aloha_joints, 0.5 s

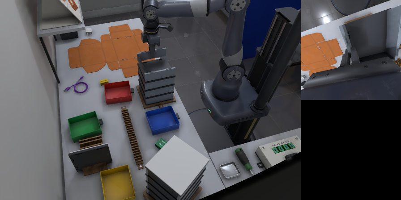R joints 17 16 78 0 86 -19, 447 -117 225, -1 1 -100, -4 100 1, 7. Torso joints 390. Base. Camera 686 800 969, -16 -64 -76, -97 25 -1
[0.297, 0.283, 1.360, 0.004, 1.507, -0.337, 0.06, 0.390, 0.000, 0.000, 0.000]

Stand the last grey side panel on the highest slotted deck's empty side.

[0.294, 0.286, 1.378, 0.004, 1.485, -0.334, 0.00, 0.390, 0.000, 0.000, 0.000]
